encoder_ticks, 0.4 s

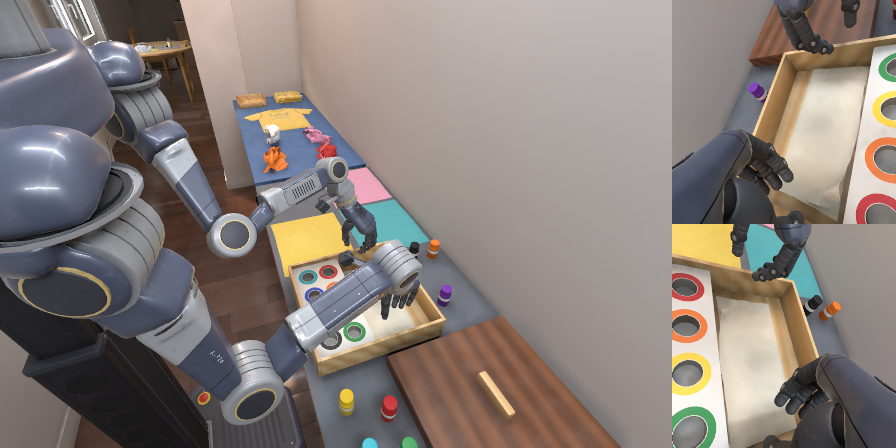R joints 13 22 -22 85 24 -83 -34, 498 -126 133, -12 -12 -98, 70 69 -17, 29, tips 15 24 124, 21 69 126, 4 69 125, -12 70 121, -28 71 109. L joints -50 42 72 81 -16 -84 -66, 513 99 133, -12 13 -98, -69 70 17, 29, tips 15 -25 124, 21 -69 125, 4 -69 125, -12 -69 122, -28 -72 109. Torso joints 721. Base. Camera 222 -503 750, 28 73 -63, 93 -37 -1
2199,2302,1796,3018,2317,1101,1664,29,15,24,124,21,69,126,4,69,125,-12,70,121,-28,71,109,1481,2531,2868,2969,1871,1096,1293,29,15,-25,124,21,-69,125,4,-69,125,-12,-69,122,-28,-72,109,721,0,0,2048

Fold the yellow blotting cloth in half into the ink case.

2193,2304,1792,3018,2313,1101,1672,30,15,25,124,21,68,126,4,68,125,-12,69,121,-28,71,109,1487,2530,2869,2969,1875,1093,1287,29,15,-25,124,21,-68,125,4,-68,125,-12,-69,122,-28,-71,109,721,0,44,2048
